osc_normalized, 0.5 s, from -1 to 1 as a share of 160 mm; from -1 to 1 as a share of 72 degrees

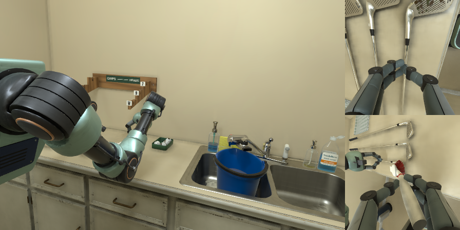R 633 -86 192, 23 56 -79, 21 -82 -52, 6, tips 0 -13 144, 12 11 146, -12 9 146. L 684 171 77, 23 0 -97, -97 0 -23, 0, tips 0 4 145, 12 -4 147, -12 -4 146. Base. Camera -201 -551 510, 93 30 -21, 32 -95 6

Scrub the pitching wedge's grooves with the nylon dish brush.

[0.026, 0.295, -0.263, -0.001, 0.138, 0.000, 1.00, 0.000, 0.000, 0.000, 0.000, 0.000, 0.000, 0.000, 0.000, 0.000, 0.012, -0.040, -0.255, 0.000, 0.069, 0.000, 1.00, 0.000, 0.000, 0.000, 0.000, 0.000, 0.000, 0.000, 0.000, 0.000, 0.000, 0.000, 0.000]
